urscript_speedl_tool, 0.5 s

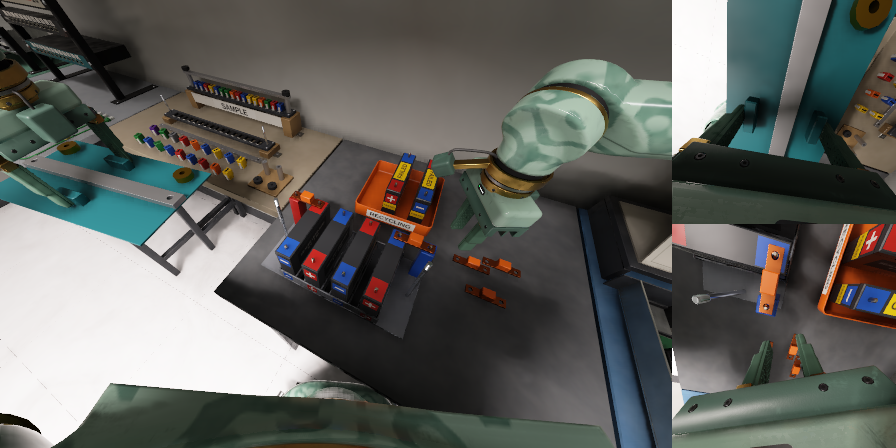R 222 323 222, -1 100 0, 1 0 100, 34. L -396 245 283, 0 100 0, 31 0 95, 99. Base. Head 4 53. Camera 453, 0 80 60, 100 0 0

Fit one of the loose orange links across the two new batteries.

speedl(in_tool([-0.138, 0.015, 0.135, 0.00, -0.01, 0.84]), a=5) # right
rq_move(176) # right
speedl(in_tool([0.000, 0.000, 0.000, 0.00, 0.00, 0.00]), a=5) # left
rq_move(48) # left
set_base([0.000, 0.000, 0.000])
set_head([0.00, 0.00])
